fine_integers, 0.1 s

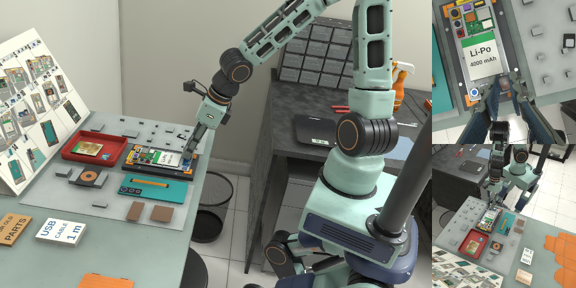R 450 106 866, 32 12 -94, 35 -94 0, 17. Base. Camera 52 847 1444, 33 -77 -55, -88 -46 11
44971,10594,86572,-29906,-5385,-5275,1672,0,0,0

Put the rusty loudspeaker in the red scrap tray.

44975,10597,87359,-29912,-5380,-5280,1058,-16,1,-1
